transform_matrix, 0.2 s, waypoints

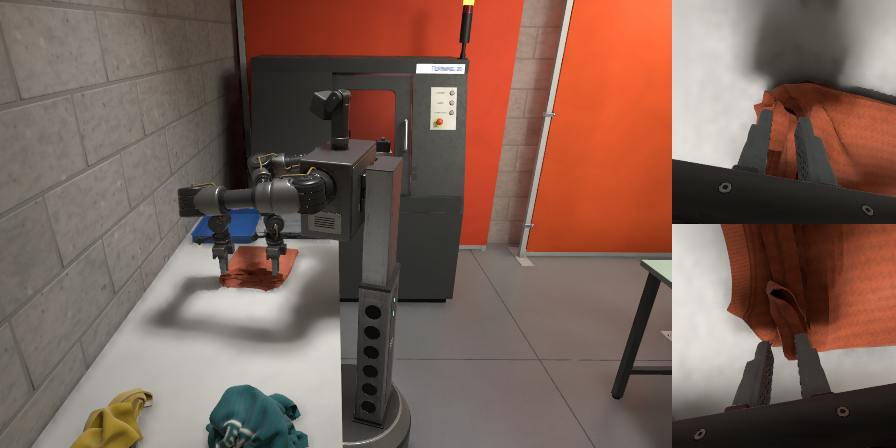R 297 40 66, 0 1 -100, 24 -97 -1, 22. L 492 100 66, -1 0 -100, 24 -97 -1, 22. Base. Camera -396 1482 934, 27 -88 -39, -95 -30 1
right matrix: 0.971 0.241 0.001 0.297 0.241 -0.971 0.006 0.040 0.003 -0.005 -1.000 0.066; gripper: 0.022
left matrix: 0.971 0.241 -0.005 0.492 0.241 -0.971 0.004 0.100 -0.004 -0.005 -1.000 0.066; gripper: 0.022
base: 0.000 0.000 0.000

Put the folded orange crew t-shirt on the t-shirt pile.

right matrix: 0.978 0.207 0.001 0.299 0.207 -0.978 0.006 0.029 0.002 -0.005 -1.000 0.066
left matrix: 0.978 0.207 0.004 0.496 0.207 -0.978 0.005 0.081 0.005 -0.004 -1.000 0.067; gripper: 0.023
base: 0.000 0.000 0.023
